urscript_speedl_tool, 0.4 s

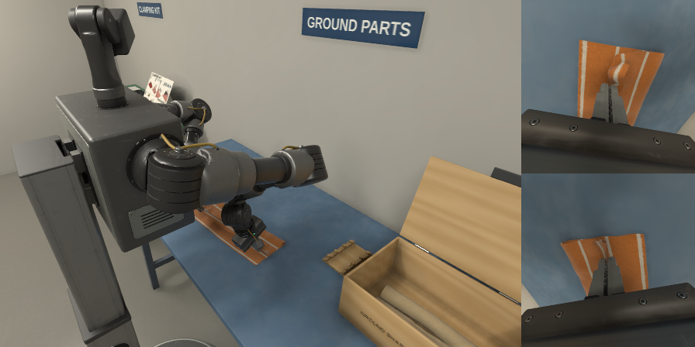R -18 771 836, 30 91 30, -64 42 -64, 2. L -260 771 1070, 33 91 27, 70 -42 57, 2. Base. Camera 803, -1 49 87, 100 1 0

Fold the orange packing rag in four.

speedl(in_tool([-0.002, 0.019, 0.012, 0.00, 0.00, 0.00]), a=5) # right
rq_move(247) # right
speedl(in_tool([0.000, -0.021, 0.011, 0.00, 0.00, 0.00]), a=5) # left
rq_move(246) # left
set_base([0.000, 0.000, 0.000])
